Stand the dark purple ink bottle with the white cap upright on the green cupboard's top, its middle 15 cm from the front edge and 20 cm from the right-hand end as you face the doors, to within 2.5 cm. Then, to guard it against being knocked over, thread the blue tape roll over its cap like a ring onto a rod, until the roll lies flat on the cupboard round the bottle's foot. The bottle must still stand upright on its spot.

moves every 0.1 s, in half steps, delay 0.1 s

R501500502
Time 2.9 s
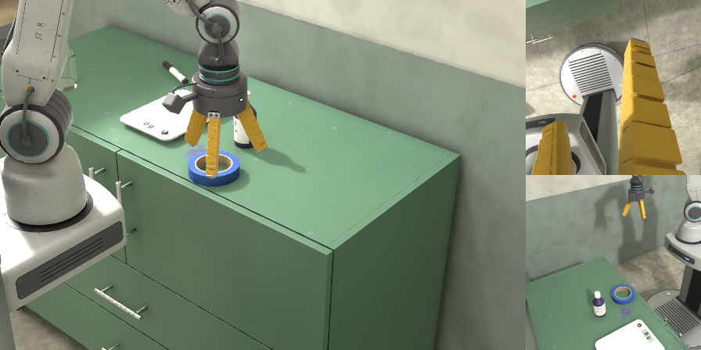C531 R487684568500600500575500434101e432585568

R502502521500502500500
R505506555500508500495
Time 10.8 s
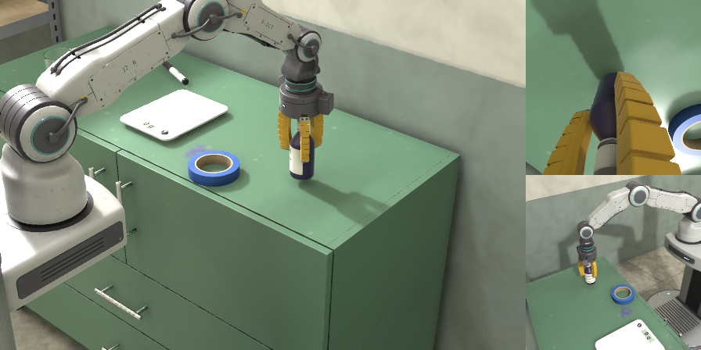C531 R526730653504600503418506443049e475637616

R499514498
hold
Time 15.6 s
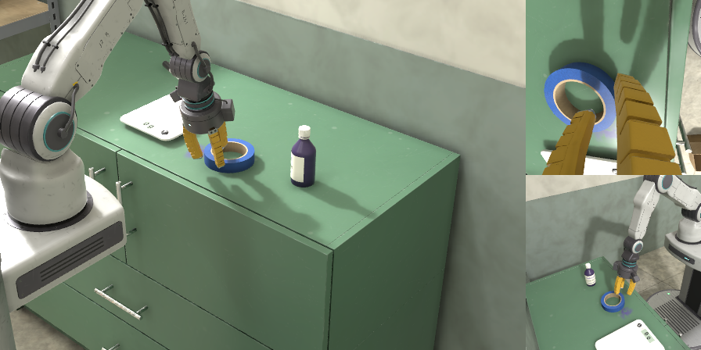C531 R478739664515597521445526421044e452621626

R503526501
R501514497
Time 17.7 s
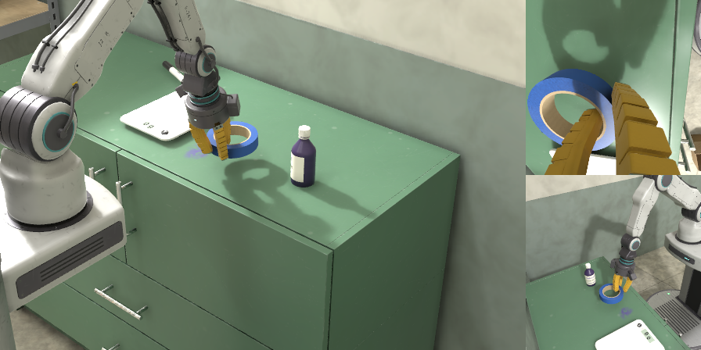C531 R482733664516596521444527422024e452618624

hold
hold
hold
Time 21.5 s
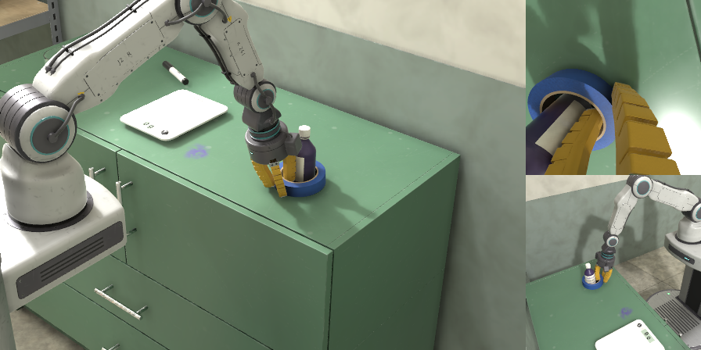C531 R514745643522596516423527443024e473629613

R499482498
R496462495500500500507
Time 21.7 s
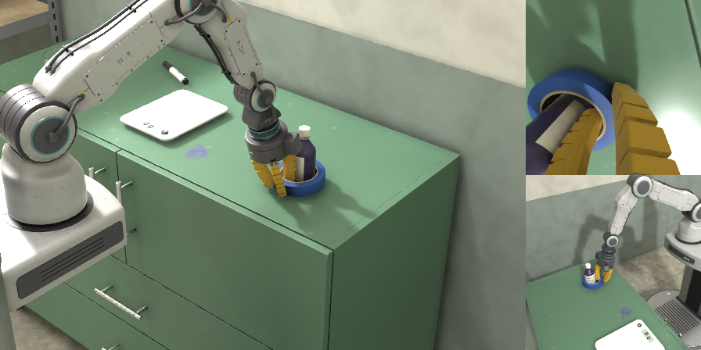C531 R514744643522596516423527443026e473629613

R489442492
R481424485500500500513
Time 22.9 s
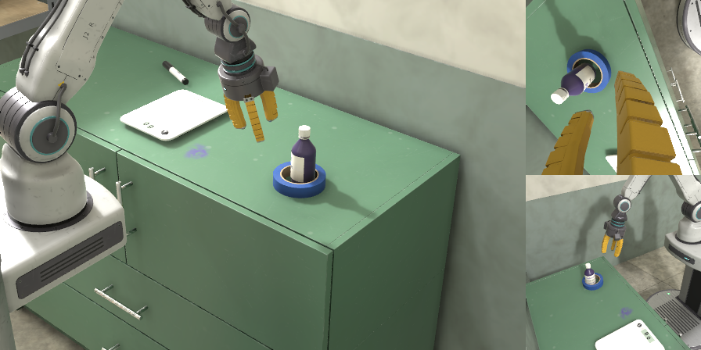C531 R502705634522596516423527443051e451598597

hold
hold
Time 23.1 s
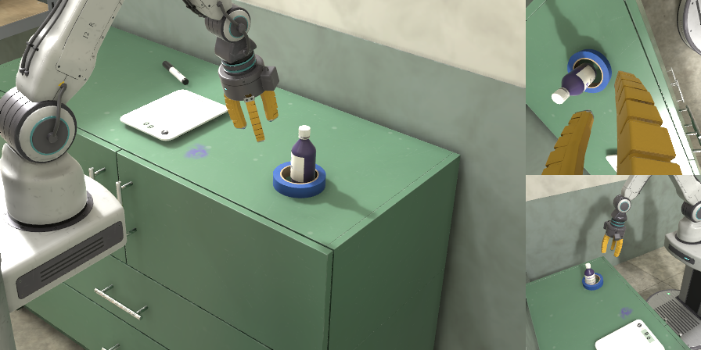C531 R502705634522596516423528443051e451598597

hold
hold
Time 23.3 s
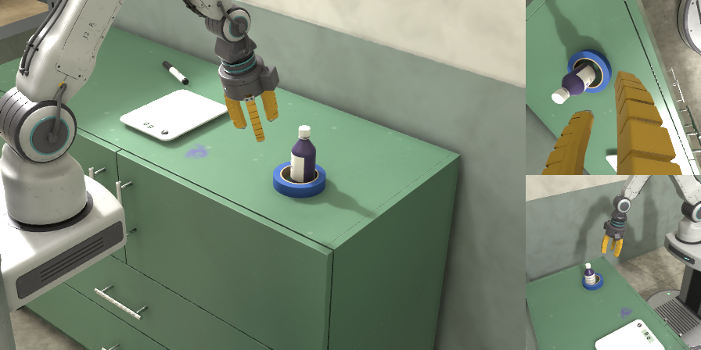C531 R502705634522596516423528443051e451598597

hold
hold
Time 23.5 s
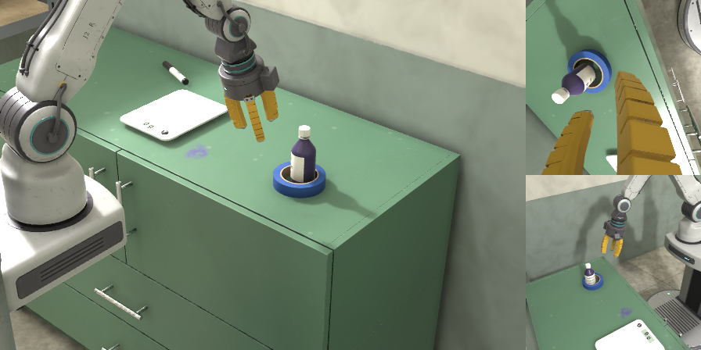C531 R502705634522596516423528443051e451598597

hold
hold
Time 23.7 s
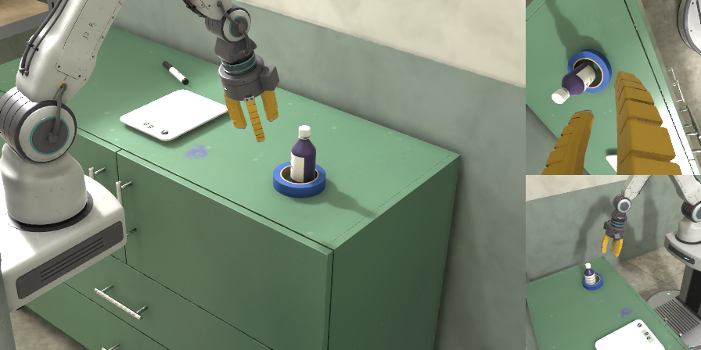C531 R502705634522596516423528443051e451598597

done
